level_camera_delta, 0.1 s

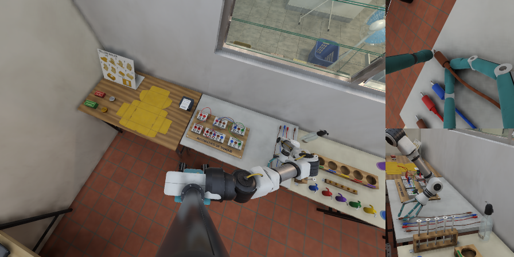R 650 1189 63, -28 73 -62, 31 68 66, 19, tips 0 -34 201, 6 4 199, -6 3 200. Base. Camera 1207, -1 93 36, 100 1 0

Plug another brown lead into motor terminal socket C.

R500500500500500500496t500505500i499500500m501500500
